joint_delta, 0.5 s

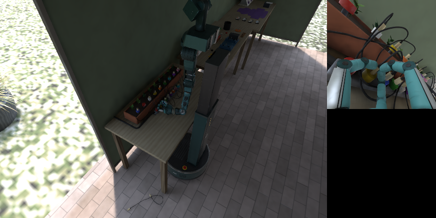R joints -99 -22 57 -97 -74 -137, 315 36 886, 97 -26 0, -25 -94 25, 5, tips 0 -19 137, 4 2 136, -8 5 136. Torso joints 832. Base. Camera -397 1081 2154, 37 -57 -73, -85 -53 -1

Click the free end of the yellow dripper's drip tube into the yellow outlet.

R433491525564468477513t500498499i514508500m490506500 B500500500
